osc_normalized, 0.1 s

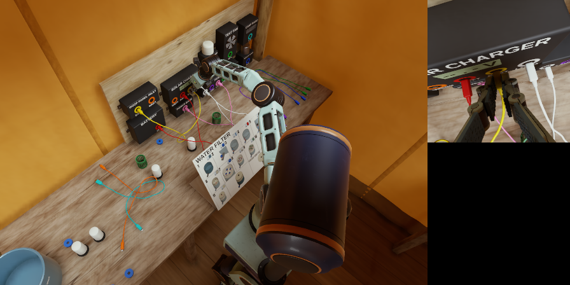R 748 -307 171, 48 -1 -88, 0 -100 1, 11. Base. Camera -60 385 1229, 39 -41 -82, -72 -70 1

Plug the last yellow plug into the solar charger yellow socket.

[0.000, 0.000, 0.000, 0.000, 0.000, 0.000, 0.49, 0.000, 0.000, 0.000]
